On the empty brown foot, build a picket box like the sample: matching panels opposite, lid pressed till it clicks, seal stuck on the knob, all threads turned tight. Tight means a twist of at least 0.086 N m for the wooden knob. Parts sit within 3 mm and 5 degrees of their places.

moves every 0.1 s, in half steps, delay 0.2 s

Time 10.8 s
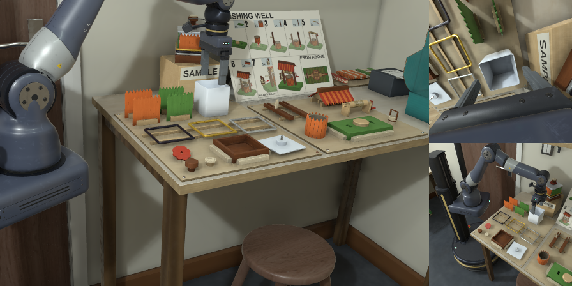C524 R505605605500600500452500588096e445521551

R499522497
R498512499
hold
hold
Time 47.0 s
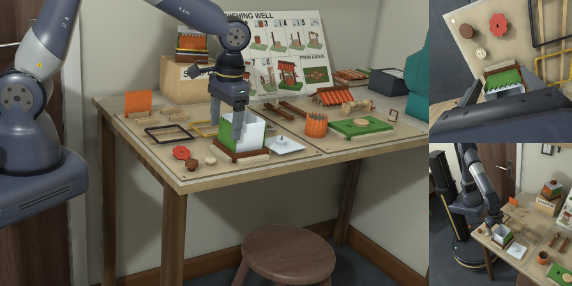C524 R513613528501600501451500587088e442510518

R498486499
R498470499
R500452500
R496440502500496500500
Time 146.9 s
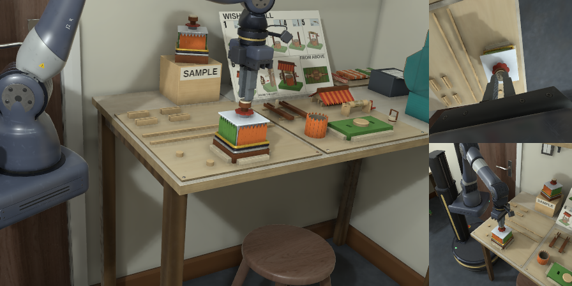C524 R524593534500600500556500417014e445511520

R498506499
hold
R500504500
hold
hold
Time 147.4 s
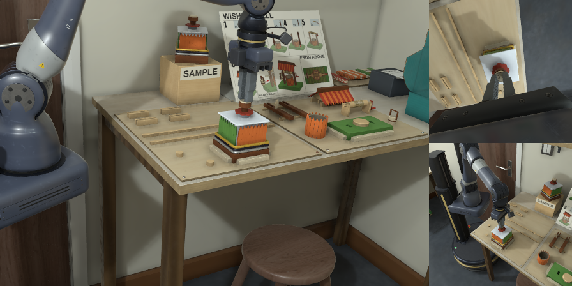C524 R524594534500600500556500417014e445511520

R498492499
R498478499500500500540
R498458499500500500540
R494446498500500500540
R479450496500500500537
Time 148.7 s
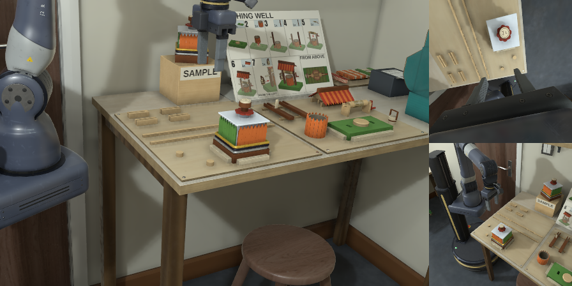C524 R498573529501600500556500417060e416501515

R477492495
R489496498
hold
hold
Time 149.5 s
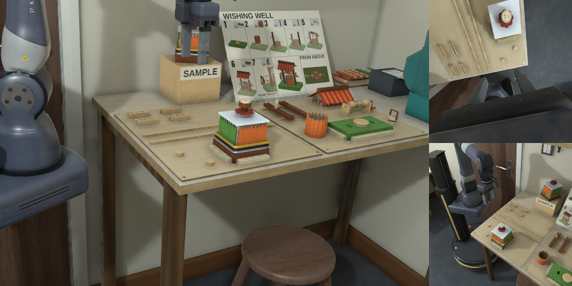C524 R492571528500600500556500417060e410500514

hold
hold
hold
hold
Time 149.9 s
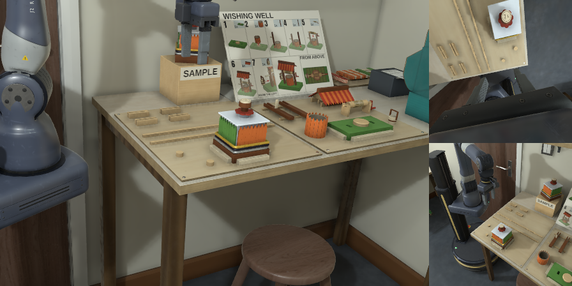C524 R492571528500600500556500417060e410500514

done
